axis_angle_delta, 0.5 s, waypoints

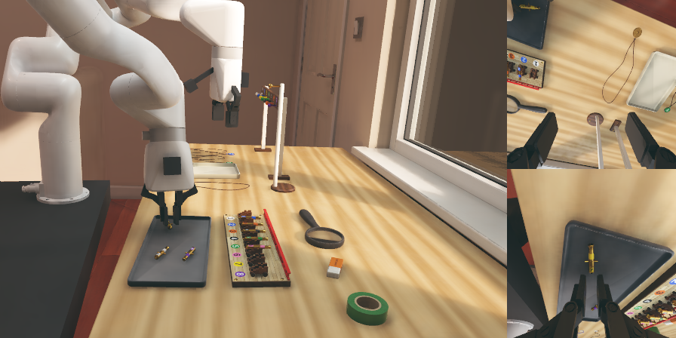R 324 58 45, 3 -26 -97, 99 13 0, 15. L 467 274 211, 0 0 -100, -21 98 0, 89. Camera 293 -813 392, 22 94 -27, 98 -21 5

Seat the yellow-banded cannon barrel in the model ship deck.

right position: 0.0 0.0 -1.1; rotation: 0.24 -0.77 -0.59 0.3
left position: 0.0 0.0 0.0
